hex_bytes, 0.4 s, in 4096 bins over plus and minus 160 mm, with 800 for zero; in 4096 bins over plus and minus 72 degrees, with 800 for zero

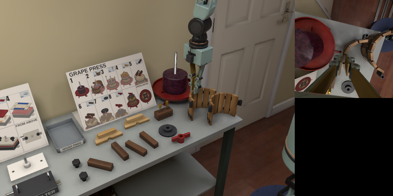R 227 791 1285, 0 100 0, 59 0 -81, 9. Base. Camera 1680, -1 55 84, 100 2 0

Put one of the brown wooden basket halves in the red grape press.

8037F2595800800800FFF800800800
